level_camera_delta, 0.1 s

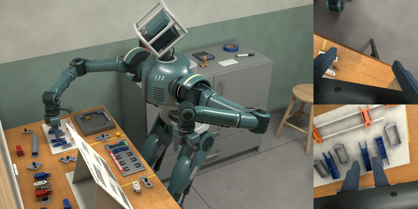R -529 1092 1602, 0 100 0, 35 0 -94, 24. L 94 965 1248, 0 100 0, 62 0 -78, 110. Base. Camera 1942, -1 50 86, 100 2 0

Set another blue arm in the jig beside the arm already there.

R500504500
